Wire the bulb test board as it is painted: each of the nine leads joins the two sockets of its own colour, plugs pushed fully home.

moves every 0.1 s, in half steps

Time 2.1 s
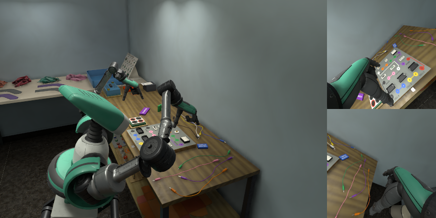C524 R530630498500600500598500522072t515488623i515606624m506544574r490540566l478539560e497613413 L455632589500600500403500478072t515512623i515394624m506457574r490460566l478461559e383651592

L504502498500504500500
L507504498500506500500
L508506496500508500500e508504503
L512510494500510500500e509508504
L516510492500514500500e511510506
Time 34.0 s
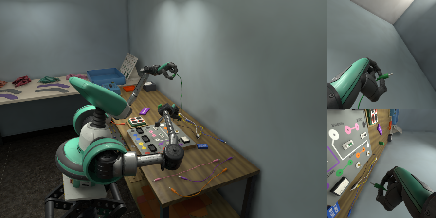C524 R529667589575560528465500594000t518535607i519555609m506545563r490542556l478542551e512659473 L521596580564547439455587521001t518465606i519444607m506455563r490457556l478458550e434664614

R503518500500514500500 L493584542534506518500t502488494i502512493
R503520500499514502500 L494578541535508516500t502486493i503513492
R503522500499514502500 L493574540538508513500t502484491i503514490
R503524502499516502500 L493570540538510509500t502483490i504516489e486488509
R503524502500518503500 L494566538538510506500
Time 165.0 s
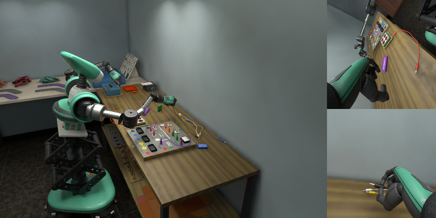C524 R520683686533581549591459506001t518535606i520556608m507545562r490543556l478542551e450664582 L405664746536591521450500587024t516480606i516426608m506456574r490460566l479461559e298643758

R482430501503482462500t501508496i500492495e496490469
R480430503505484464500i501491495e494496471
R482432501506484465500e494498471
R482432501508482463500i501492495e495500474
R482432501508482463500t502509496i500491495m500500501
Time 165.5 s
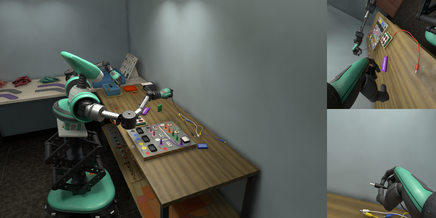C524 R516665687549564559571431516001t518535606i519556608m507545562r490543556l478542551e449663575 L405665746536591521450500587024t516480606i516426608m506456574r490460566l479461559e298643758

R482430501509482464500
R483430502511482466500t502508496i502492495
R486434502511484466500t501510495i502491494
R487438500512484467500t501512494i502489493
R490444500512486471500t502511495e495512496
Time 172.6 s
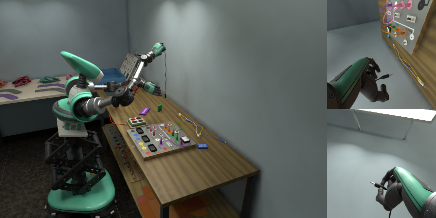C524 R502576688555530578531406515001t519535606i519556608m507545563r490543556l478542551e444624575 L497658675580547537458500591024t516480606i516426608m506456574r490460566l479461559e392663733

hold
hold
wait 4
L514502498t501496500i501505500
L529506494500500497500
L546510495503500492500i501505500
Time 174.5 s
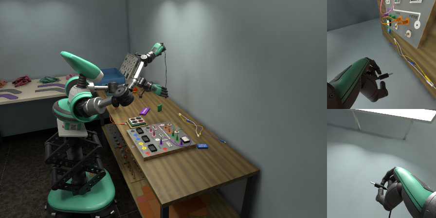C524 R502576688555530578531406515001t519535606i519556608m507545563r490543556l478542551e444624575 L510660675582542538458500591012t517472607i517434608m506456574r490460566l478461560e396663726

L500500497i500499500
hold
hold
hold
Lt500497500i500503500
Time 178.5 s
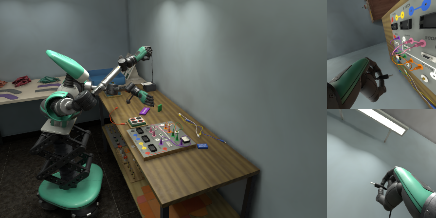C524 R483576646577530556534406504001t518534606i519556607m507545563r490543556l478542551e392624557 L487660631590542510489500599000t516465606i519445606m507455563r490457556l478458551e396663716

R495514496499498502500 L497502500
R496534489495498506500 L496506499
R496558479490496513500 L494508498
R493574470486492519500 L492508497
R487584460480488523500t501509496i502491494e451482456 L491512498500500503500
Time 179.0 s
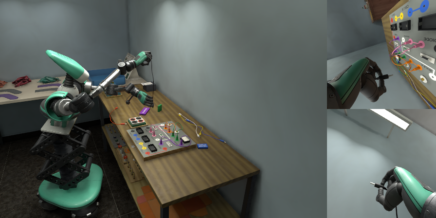C524 R482585643574537556539408509001t518535606i519556607m507545563r490543556l478542551e388625552 L486662631590542510489501599000t516465606i519445606m507455563r490457556l478458551e395664717

R486588455475486524500t501511495i502489493e443468459 L490516500499498504500
R489580454472488521500t501512494i503488492e454480468 L490516500499498504500
R491572458470488517500t502515493i502485490e474502475 L488516499499498504500
R492572461468486516500t503517491i501484489 L488520499500498507500
R493570460465482514500t503518490i504484488 L490522497498498509500
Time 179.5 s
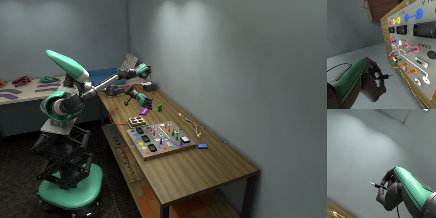C524 R479609631558564550553423536000t517535606i519556607m507545563r490543556l478542551e379623543 L484666631588546511487500599000t516465606i519445606m507455563r490457556l478458551e395666717

R493568462463480510500 L490526497498498509500
R495566464462480504500i504483488 L488530499498498509500
R498562463463480500500i504484488 L490530500498498509500
R499560464464480498500t502513494i503487492m500500499 L491532498498498509500
R501558466464480495500t502508496i502491494r500500499e504514498 L494534498500498510500
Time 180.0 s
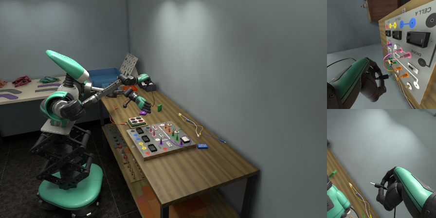C524 R478626620548580536546442567000t517535606i519556607m507545563r490543556l478542551e380632541 L481674630584553512486501599000t516465606i519445606m507455563r490457556l478458551e394670717

R501558466465480494500t502507497i502492495e500508497 L496536499500498510500
R501556466466480489500 L497534500498498509500
R501554468467478488500 L497536500498498509500
R503552470469478484500 L498532499498498509500
R503550470470478483500 L498534499498496509500
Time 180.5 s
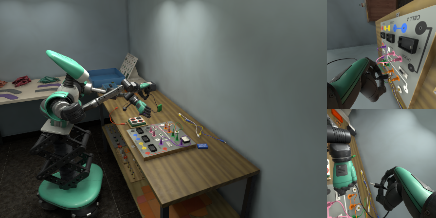C524 R478641611551583521527462588001t518534606i520556608m507545562r490543555l478542551e380635540 L480684630579560513484500599000t516465606i519445606m507455563r490457556l478458551e394673716

R501550468472476481500 L500532500498498509500
R500548470473476482500 L500530500498498509500
R502548471474476481500 L500526500
R500546473476476479500 L500524500
R502544471478474476500 L499522502
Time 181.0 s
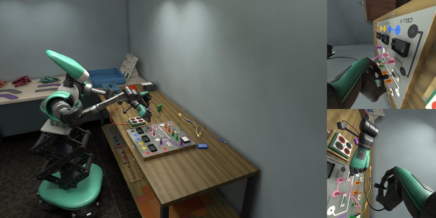C524 R479653603561578514502481598001t518534606i520556608m507545562r490543555l478542551e379641538 L480692630576564514482500598000t516465606i519445606m507455563r490457556l478458551e393675715

R500544473481474476500e488516489 L499520502
R502542474482476477500e490516490 L498516499
R501536476484478478500e487512490 L500512500
R500532480488480483500 L500512500
R501518486492486487500 L500506500500500500500
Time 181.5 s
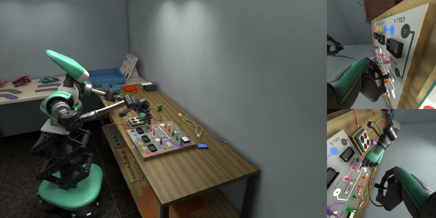C524 R480663597572567517481496598001t518534606i520556608m507545562r490543555l478542551e377644535 L480696630576564514482500598000t516465606i519445606m507455563r490457556l478458551e392677715

R499514492496492492500 L497508500
hold
hold
hold
R499498502
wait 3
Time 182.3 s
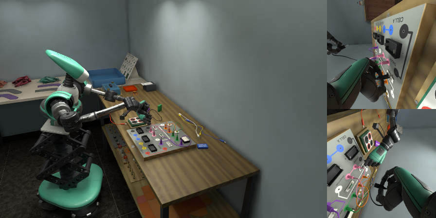C524 R480665596574564519475500597001t518534606i520556608m507545562r490543555l478542551e376645535 L480697630575564514482500598000t516465606i519445606m507455563r490457556l478458551e392677715

hold
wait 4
Rt503508496m500500501r500500501
hold
hold
hold
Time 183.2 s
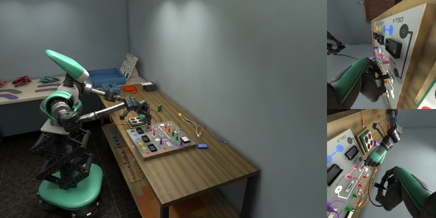C524 R480665596574564519475500597001t519534606i520556607m507545563r490543556l478542551e376645535 L480697630575564514482500598000t516465606i519445606m507455563r490457556l478458551e392677715

hold
hold
hold
hold
hold
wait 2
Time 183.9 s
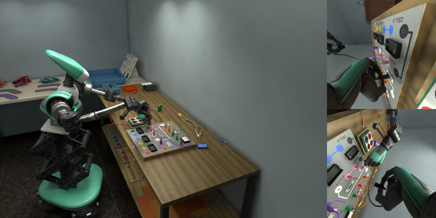C524 R480665596574564519475500597001t520534606i520556608m507545563r490543556l478542551e376645535 L480697630575564514482500598000t516465606i519445606m507455563r490457556l478458551e392677715

hold
hold
L495506496
L490510493
L490512493
L495508496
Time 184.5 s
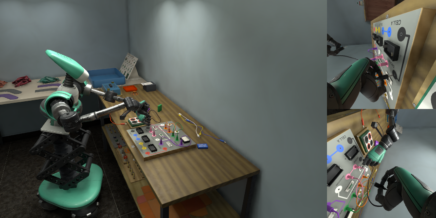C524 R480665596574564519475500597001t520534606i520556608m507545563r490543556l478542551e376645535 L479699629575564514482500598000t516465606i519445606m507455563r490457556l478458551e391679715

L497508500
L499508502
L499506502
hold
L500500500
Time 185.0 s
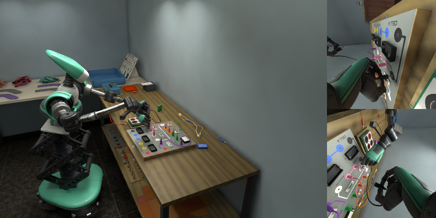C524 R480665596574564519475500597001t520534606i520556608m507545563r490543556l478542551e376645535 L479700629576564513482500598000t516465606i519445606m507455563r490457556l478458551e391679715

hold
hold
hold
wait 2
L496500502
L492500504
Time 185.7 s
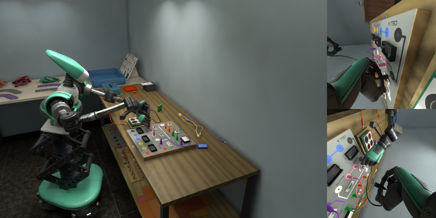C524 R480665596574564519475500597001t520534606i520556608m507545563r490543556l478542551e376645535 L479700629576564513482500598000t516465606i519445606m507455563r490457556l478458551e391679715

L489502504
L491504506t504481489i504517490
L492510504
L495514504
L498518503t503481488i504518488
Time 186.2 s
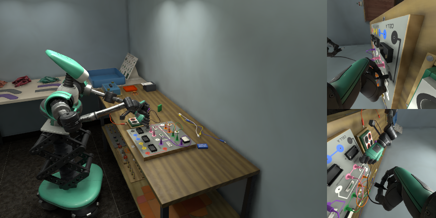C524 R480665596574564519475500597001t520534606i520556608m507545563r490543556l478542551e376645535 L477702630576564513482501598000t517465606i519445608m507455563r490457556l478458551e390681716

L498520506
L498526509
L498528509
L500528507
L498532509
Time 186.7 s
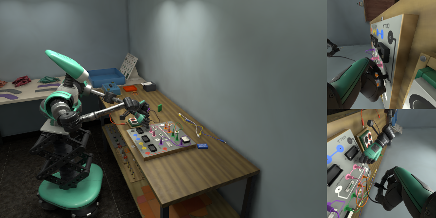C524 R480665596574564519475500597001t520534606i520556608m507545563r490543556l478542551e376645535 L477704630576563513482502598000t515464606i519444608m507455563r490457556l478458551e389682717

hold
L500530507
hold
hold
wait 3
L499518504t506485492i504517489m500500501r500501501
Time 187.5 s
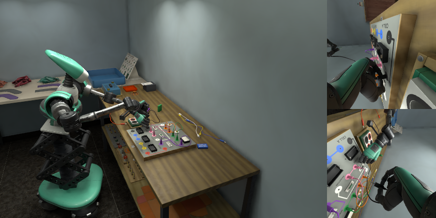C524 R480665596574564519475500597001t520534606i520556608m507545563r490543556l478542551e376645535 L477704630576563512482502598000t514463605i519444608m507455563r490457556l478458551e389683717

L500510503t504494497i501507495m500501505r500502503l500500502
L499506502t503504501i499495499m500502508r500501505l501502504
L499504502t503508502i499490500m500501506r500501506l501502505
L500502500t503509503i499490501m500500504r500501505
L500494500t501506501m500500504r500501504
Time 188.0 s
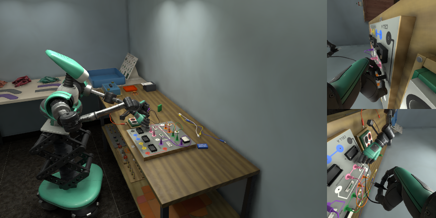C524 R480665596574564519475500597001t520534606i520556608m507545563r490543556l478542551e376645535 L476705630575564513482501598010t517471607i518435608m507457569r490459562l478460556e389682717

L491482498t500502500i500499500m499500505r500500505l500500502
R499502502 L480466497m499499505r500500505
R491506508 L476440495l500500502e511476508
R478512519 L480416497499500502500m500500501r500501500
R466518529 L485400504499500504500m500500499r500500498
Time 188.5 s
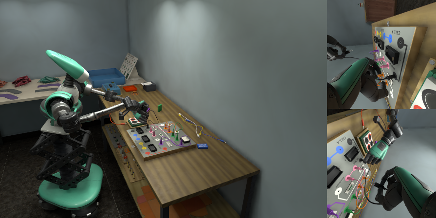C524 R478666598574564519475500597001t520534606i520556608m507545563r490543556l478542551e375646534 L472693630575564513482501598013t517473607i518433608m506456575r490460568l478460559e391678719

R453524540 L484398518498500509500l501501501
R443534549 L468424549499500512500
R436542555 L453456580499500512500
R437552557 L445478596499498512500
R439560554 L444484598498498513500
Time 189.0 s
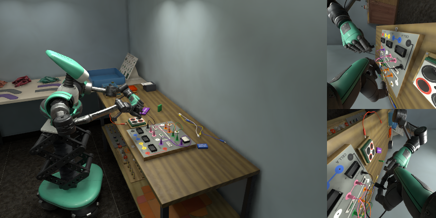C524 R464675610574564519476500597001t520534606i520556608m507545563r490543556l478542551e368649530 L463677644570571513482500598013t517473607i518433608m506456574r490460566l479461560e390673730

R443566549 L442488597498498513500
R448570543 L442488597498500513500e453496585
R461568536e495502496 L442488597498500513500
R475566524e502504501 L441488598498500513500
R486554512 L441488598500498513500
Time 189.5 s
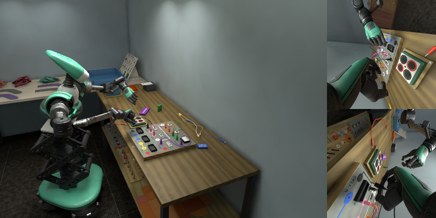C524 R453692620575564519476500597001t520534606i520556608m507545563r490543556l478542551e366651529 L448673668562578511482501598013t517473607i518433608m506456574r490460566l479461560e377672752

R492542504 L442488597500498513500
R497522500 L442488597499498514500
L444488598498500513500
L443486599498500513500
L441486598498500513500
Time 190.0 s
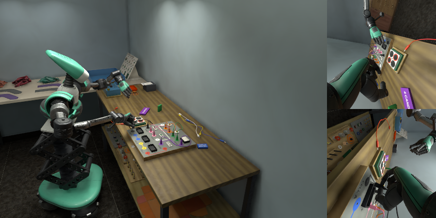C524 R452698621574564519475500597001t520534606i520556608m507545563r490543556l478542551e366652529 L433670694554584510481501598013t517473607i518433608m506456574r490460566l479461560e357668769

L442486597498498513500
L444488598499498514500
L444488598499500514500
Rt500508497 L442486597498500513500
L445486589497498510500
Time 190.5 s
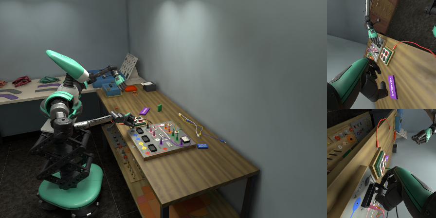C524 R452698621574564519475500597001t520534606i520556608m507545563r490543556l478542551e366652529 L418667718545589508481500598013t517473607i518433608m506456574r490460566l479461560e329655779

L453486580500498507500e390398493
L465490564499500504500e421428485
L475492546
L486498525
hold
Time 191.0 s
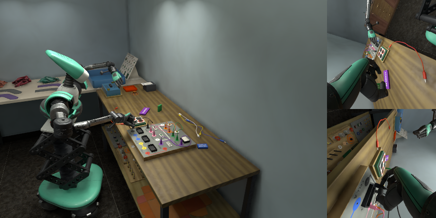C524 R452698621574564519475500597001t519534606i520556608m507545563r490543556l478542551e366652529 L410664733542590508481501598013t517473607i518433608m506456574r490460566l479461560e310638776

hold
hold
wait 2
L500500503
hold
L500500500
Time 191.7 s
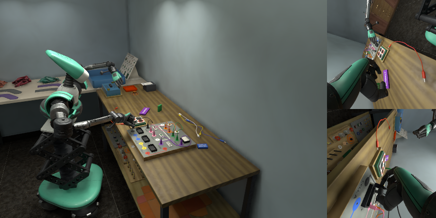C524 R452698621574564519475500597001t519534606i520556607m507545563r490543556l478542551e367652529 L410665733542591508481500598013t517473607i518433608m506456574r490460566l479461560e310638776

hold
hold
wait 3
R500504503
R502508507
R502510507 L500500500
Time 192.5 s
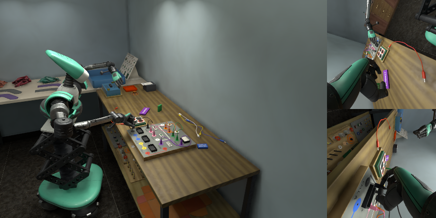C524 R452698621574564519475500597001t519534606i520556607m507545563r490543556l478542551e367652529 L410665733542591508481500598013t517473607i518433608m506456574r490460566l479461560e310638776

R501508506
R500508503
R500508500
R498510499
R498510499t502508496
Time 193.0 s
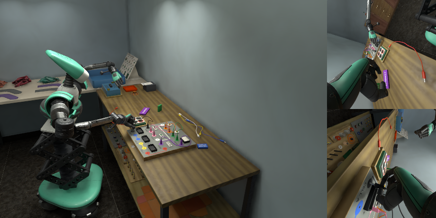C524 R452701622574564519475500597001t519534606i520556607m507545563r490543556l478542551e368652530 L410665733542591508481500598013t517473607i518433608m506456574r490460566l479461560e310638776

hold
hold
Rt503510495i501491494
Rt503512494i501489493
Rt503515492i502487491
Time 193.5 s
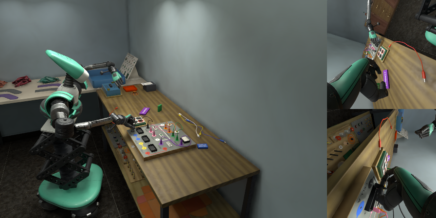C524 R452702622574564519475500597001t519535606i521556607m507545563r490543556l478542551e368653530 L410665733542591508481500598013t517473607i518433608m506456574r490460566l479461560e310638776

Rt503517491i502485490
Rt503518490i502484489
hold
hold
hold
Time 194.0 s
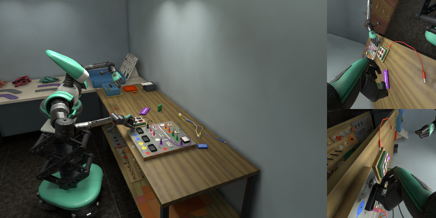C524 R452702622574564519475500597000t519535606i519556607m507545563r490543556l478542551e368653530 L410665733542591508481500598013t517473607i518433608m506456574r490460566l479461560e310638776

hold
hold
R496500499
R492500497
R489500494
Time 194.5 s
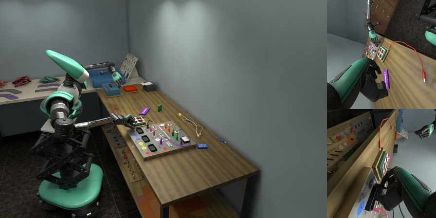C524 R451702622574564519475500597000t518535606i519556608m507545563r490543556l478542551e367653529 L410665733542591508481500598013t517473607i518433608m506456574r490460566l479461560e310638776

R488500496
R486502495
R488504493
R491508496
R495512496i504483487
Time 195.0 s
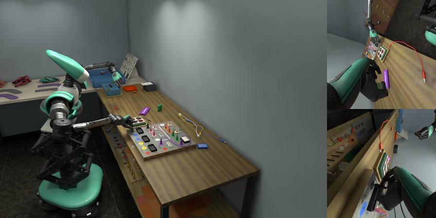C524 R449702621575564519475500597000t519535606i519556609m507545563r490543556l478542551e365653528 L410665733542591508481500598013t517473607i518433608m506456574r490460566l479461560e310638776

R497514498
R498518496
R496522495
R498524493
R498522493
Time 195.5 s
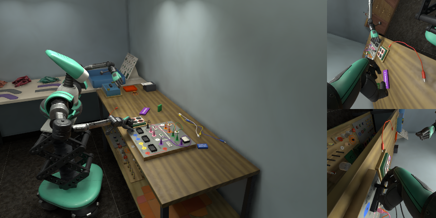C524 R449705620575563520475499597000t518536605i518557608m507545563r490543556l478542551e365654528 L410665733542591508481500598013t517473607i518433608m506456574r490460566l479461560e310638776

R499524492
R499524494498500503500t502517490
R499522494
hold
hold
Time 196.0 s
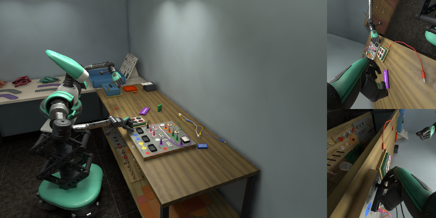C524 R449705620575563519475499597000t517537604i518558608m507545563r490543556l478542551e365654528 L410665733542591508481500598013t517473607i518433608m506456574r490460566l479461560e310638777

hold
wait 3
R500514497t503515493i504483489m500500501l500500501
R500508497t502506497i502493494m500499505r500498503l500500503
R500506500t501495501i500505498m500498508r500499505l501498506
R500502500t501492502i499509499m499500506r500498506l501498507
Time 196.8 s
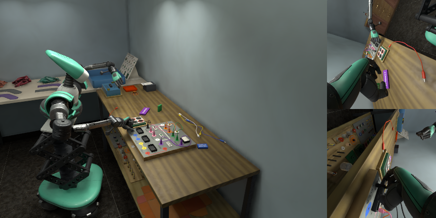C524 R449705620574564519475500597000t517537604i518558608m507544566r490542558l478542553e365654528 L410665733542591508481500598013t517473607i518433608m506456574r490460566l479461560e310638776

Rt501490504i499509501m499500506l500499503
R500492500t500494501i499505501m500500503r499499504l500500502
R488482499m500500504r499500505
R479466494t500500499m500500503r500500505
R476440495498502503500m500500501r500500502l500499501
